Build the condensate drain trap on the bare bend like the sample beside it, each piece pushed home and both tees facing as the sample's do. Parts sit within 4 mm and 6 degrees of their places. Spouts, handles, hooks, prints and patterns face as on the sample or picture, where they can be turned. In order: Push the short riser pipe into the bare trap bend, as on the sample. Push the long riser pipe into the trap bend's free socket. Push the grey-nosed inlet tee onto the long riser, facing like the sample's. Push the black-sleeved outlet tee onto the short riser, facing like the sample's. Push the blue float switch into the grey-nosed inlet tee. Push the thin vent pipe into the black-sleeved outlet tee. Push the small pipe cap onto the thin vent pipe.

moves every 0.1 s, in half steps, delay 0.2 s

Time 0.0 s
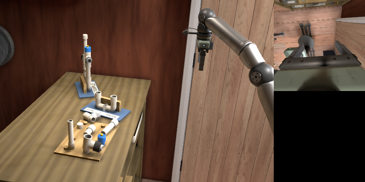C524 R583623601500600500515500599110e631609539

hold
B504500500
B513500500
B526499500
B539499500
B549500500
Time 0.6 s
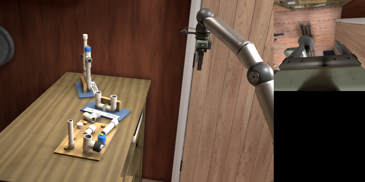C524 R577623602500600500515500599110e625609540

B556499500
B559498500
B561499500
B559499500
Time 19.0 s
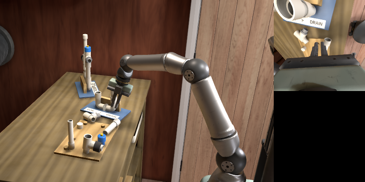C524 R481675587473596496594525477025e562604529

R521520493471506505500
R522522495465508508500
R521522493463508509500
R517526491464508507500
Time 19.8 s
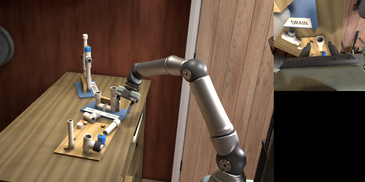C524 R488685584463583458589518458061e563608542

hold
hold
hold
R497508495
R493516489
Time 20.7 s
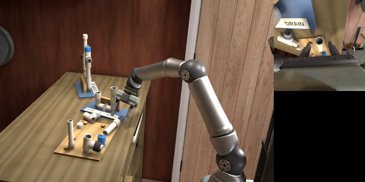C524 R486690581462581455589517457061e561609542

R493512492
R498508496500500500460
R498504499500500500460
R498504499500500500460
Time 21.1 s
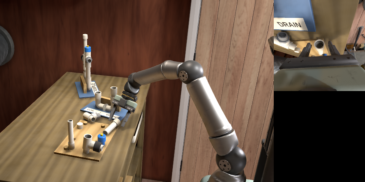C524 R484694579462581455588517457061e560610542

R500502500500500500490
R500502500500500500490
R500502500500500500490
hold
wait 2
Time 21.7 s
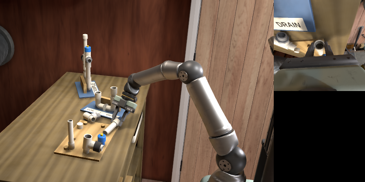C524 R483694579462581455588518457033e560610542

R500496500
R500488500
R499472504506498499500
R498460509512496497500
R493452515524492496500
R490452523532488495500
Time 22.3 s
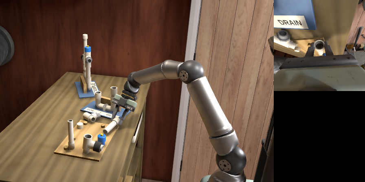C524 R483691579463582456589518458033e560609541

R486452527535488495500
R486452530535488495500
R485454532535488495500
R484454533537490496500
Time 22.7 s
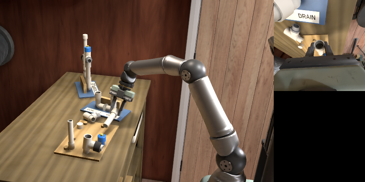C524 R481679584469592476593523471033e561606535

R482454532537488496500
R483454535535488495500
R483456538535488495500
R481456536535488495500
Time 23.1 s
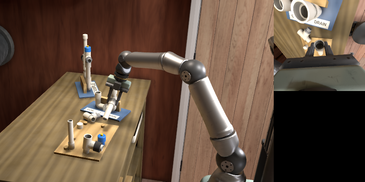C524 R477669592474597499596526487033e559606531

R479454537537488496500
R477458538537488496500
R478458541535490495500
R476460543535490495500
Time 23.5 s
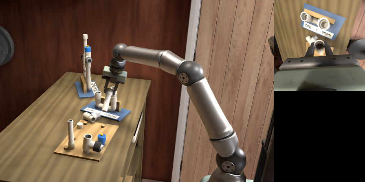C524 R473659600476594523597524503033e556607528

R475462544535488495500
R475462544535488495500
R471466546537488496500
R470468548537488496500
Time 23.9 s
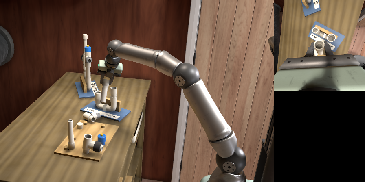C524 R468651608477587543597518515033e552609528

R469476549535488495500
R469482549535488495500
R473496540531490496500
R480510532525492497500
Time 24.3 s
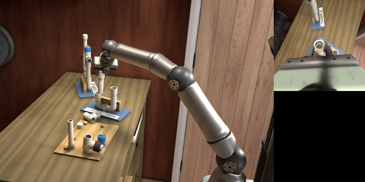C524 R461644621475572565595507529033e546613528

R488518518514496498500
R497516508506498499500
R500508500
hold
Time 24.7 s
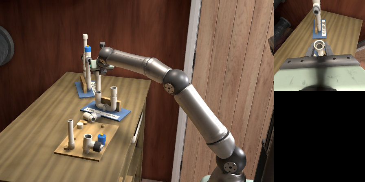C524 R456646626473561574594500534033e543615527

R500500500
hold
hold
R502506501
R502512501
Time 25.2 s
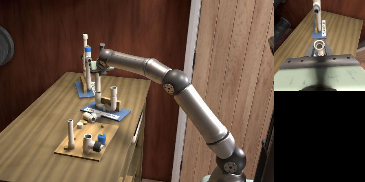C524 R456646626473561574594500535033e543615527

R500516500
R500518500
R500522500
R500524500
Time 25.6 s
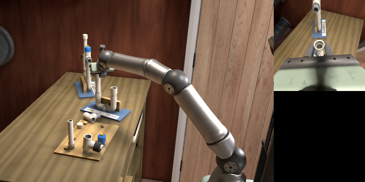C524 R457649626473561574594500535033e543615526

R500526500498500499500
R500530500496500499500
R500538500492500497500
R498546499
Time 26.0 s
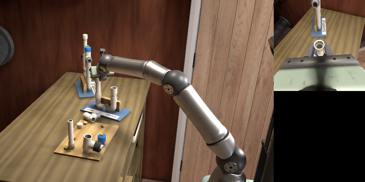C524 R457653627472561574594500535033e543615526

R498550499492502494500
R497550500491502493500
hold
hold
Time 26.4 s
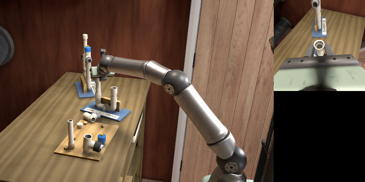C524 R457653626471560575594501535033e543615525

R500530500494502495500
R500514500497502498500
R500504500
R500498500498502499500
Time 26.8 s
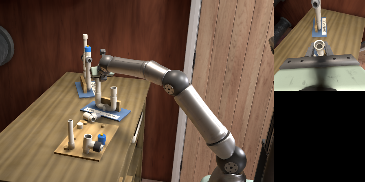C524 R457653626472560575594500535033e543615525

R500496500
hold
hold
R501496498500502500522
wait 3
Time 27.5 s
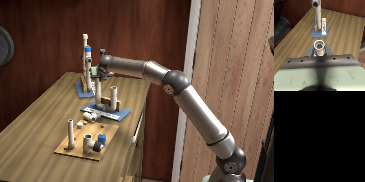C524 R457652626472560575594500535054e543615525

hold
hold
R503494492
R506486482498500499500
R506484467495498496500
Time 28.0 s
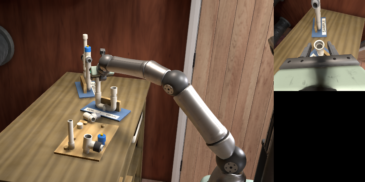C524 R457652626473561575594500534055e543614525

R502492456488494493505
R489512440479492488500
R479534433474490485500
R469552432472488480500
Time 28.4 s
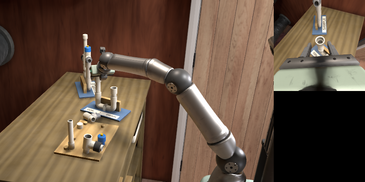C524 R457650618473566570593499537060e546612523

R469558440469488481500
R470566448469488481500
R472572458469488481500
R476578469469488481500
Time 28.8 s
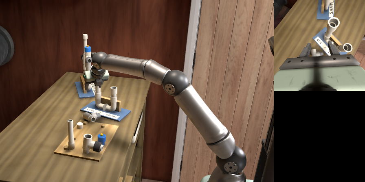C524 R451662603478583551589495546060e540618527

R481582479469488481500
R487572490474488485500
R494560498479492488500
R497540500488496493500
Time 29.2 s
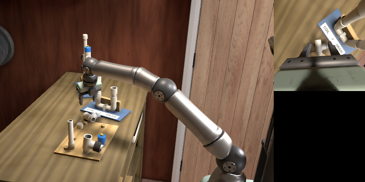C524 R446679597488595529583493556060e531632537

R498524503495498496500
R499508502
hold
hold
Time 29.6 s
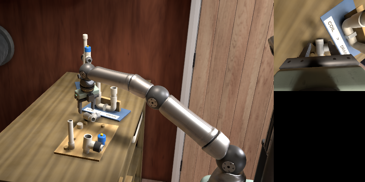C524 R446687597492598521581494559060e528639540

R499510502
R499520504
R498530506
R497534508
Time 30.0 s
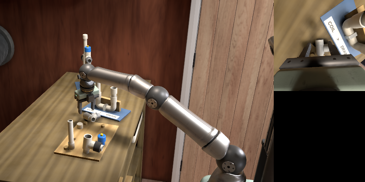C524 R445688597492597521581494559060e528639540

R497532508
R501526506
R500516503
R499508502500500500460
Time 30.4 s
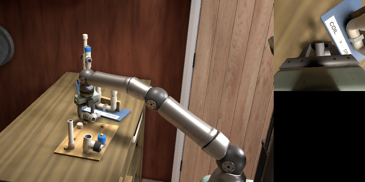C524 R445695599493598521581494559060e528640541

R499504502500500500460
R499502502500500500461
hold
hold
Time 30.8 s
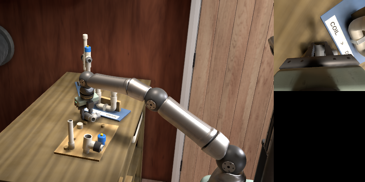C524 R445697599492597521581494559033e527641541

R500494500
R500484500500500503500
R499466502501496508500
R497452500503490515500
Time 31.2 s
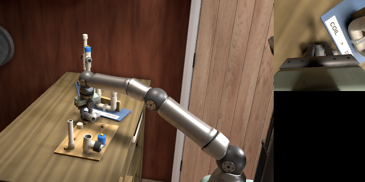C524 R445695599492597521581494559033e528640541

R494448501507486523500
R494446501508484529500
R496444502508482532500
R496444502508482532500
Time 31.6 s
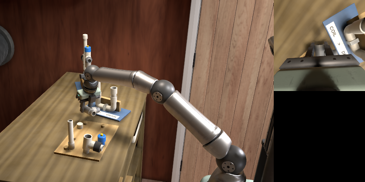C524 R444684600474594523575505566033e536627539

R497444500508482532500
R497444500508482532500
R502444501508482532500
R502446501508482532500
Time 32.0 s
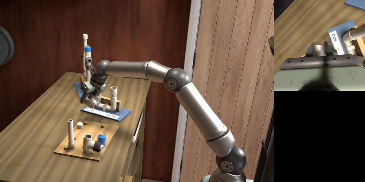C524 R443673600451584523564516576033e546617538

R504442501507482533500
R506444502507482533500
R510446503508480532500
R512446502508480532500
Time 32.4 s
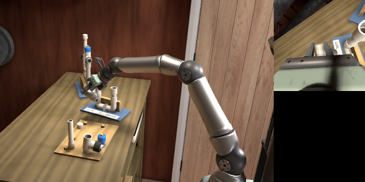C524 R444659600426565519545526585033e563608541

R516446502508482532500
R518448504508482532500
R520450503508480532500
R523450506508480532500
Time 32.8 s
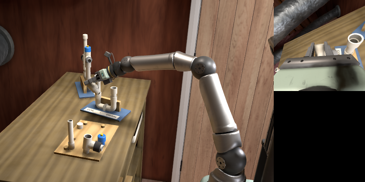C524 R447649601412547512528529591033e573607548

R524448509508480532500e573544581
R524448511508480535500e568558585
R523450516508482535500e556566580
R519452518508482535500
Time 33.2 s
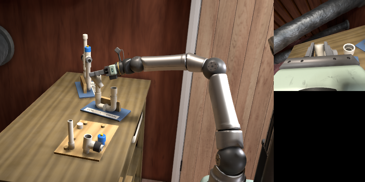C524 R453636603402521499505528596033e592615567

R514456527508480532500
R510460536508480532500
R503468538508482535500
R499476543508482535500
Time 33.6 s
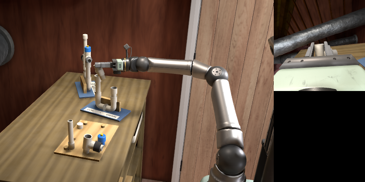C524 R456626609401496485485520597033e597631582

R495482545508482532500
R494490543508482532500
R496504540506482531500
R495518535506486528500
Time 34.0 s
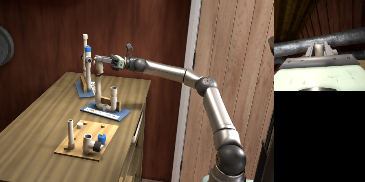C524 R456622619408473471468508594033e587649590

R497522520504492518500
R499520507502496507500
R502510501
R499504502500500500500
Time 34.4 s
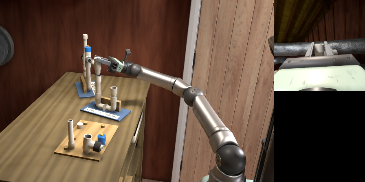C524 R455626624415462463460500592033e577660592

hold
hold
R501504498
R501512498
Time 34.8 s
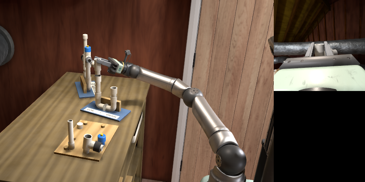C524 R455627624415462463460500592033e577661592

R500516500
R500518500
R500522500
R500524500
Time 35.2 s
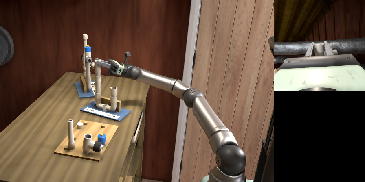C524 R455630624415462463460500592033e578662593

hold
R500502500
hold
hold
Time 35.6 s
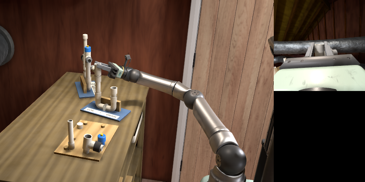C524 R455633624415462463460500592033e579664593

R500500500500500500522
hold
hold
hold
hold
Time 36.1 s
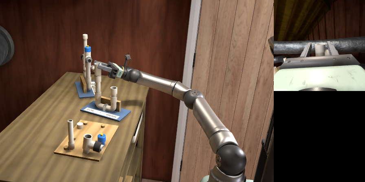C524 R455633624415462463460500592055e579664593

hold
R500500500498506496500
R497498500497512490500
R499496502498520483500
R498500503496526479500
R499500504496528476500
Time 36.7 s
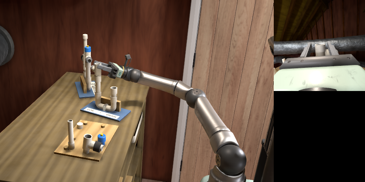C524 R455633624411466469466503594055e585659594

R496502505496528476500
R498502503496530476500
R498504503495530473500
R499504502495528473500
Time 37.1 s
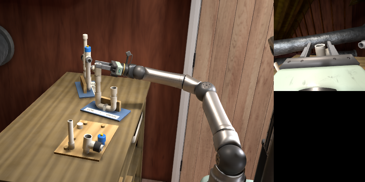C524 R454633625402482490488510599055e594648591

R499504504496528476500
R498504506496528476500
R498504503495528473500
R499504502495530473500
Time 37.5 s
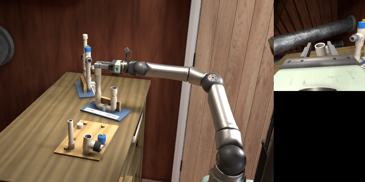C524 R454634626401501513513514598055e595632582

R500506503496530476500
R501506506496526479500
R500504503496522482500
R503502502498520483500
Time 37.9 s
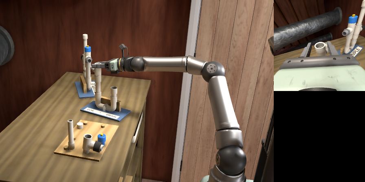C524 R453636626408520533536512592055e586613562

R503504505498520483500e434466412
R503504505496520482500
R506506505495520483500e439490429
R506504502498518486500e454496446
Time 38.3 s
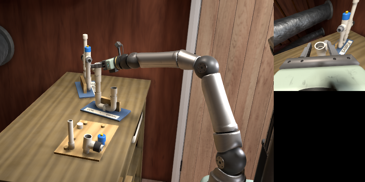C524 R454636627417532546551508586055e571605542

R506506505499514489460
R502502501499508494460
R502502504500504497460
R500504503498500499490
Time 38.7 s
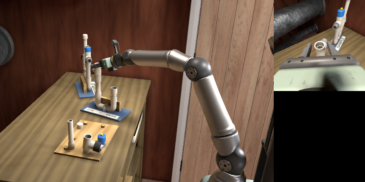C524 R454636627426540554560504580034e564604534

R499504502500500500490
R499504502500500500490
hold
hold
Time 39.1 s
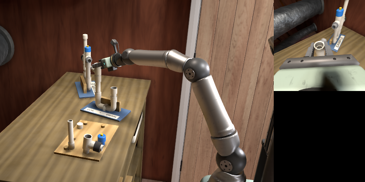C524 R455636627426540555561504579033e564604534

hold
R497504500500494500500
R498504499500486500500
R497504498502476501500
R497504495503466500500
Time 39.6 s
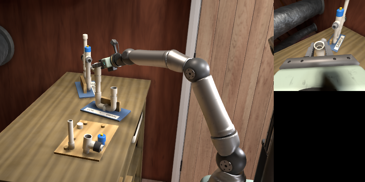C524 R454636627425540552559504581033e566604536

R497502495502462501500
R498502496502460501500
R499500494502460501500
R499500494503464502500
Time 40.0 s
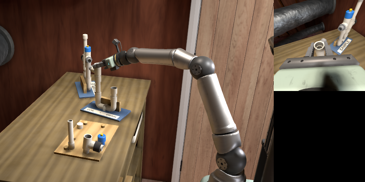C524 R454636626415539536540503591033e572606546

R498500496503472502500
R500502497500482500500
R501512498498490499500
R500526500498496496500
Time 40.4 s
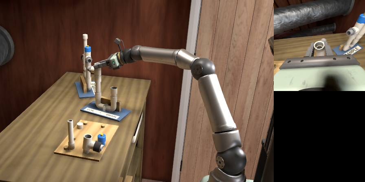C524 R454636625408538512514501599033e575612558

R500538500498500493500
R499546502496500492500
R499548502
hold
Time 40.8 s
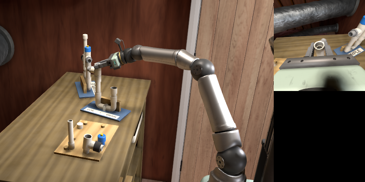C524 R454636625408537510511500599033e575613558

R499548502
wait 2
R499530502495500493500
R499514502495498496500
R500504500497498498500
R500498500498500499500
